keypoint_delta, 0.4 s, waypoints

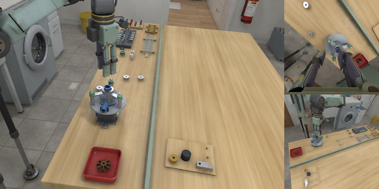R -95 377 634, 0 100 0, 64 0 -76, 37. Camera 1413, 4 60 80, 100 -6 0

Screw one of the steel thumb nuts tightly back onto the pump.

R470540590493500493507500507
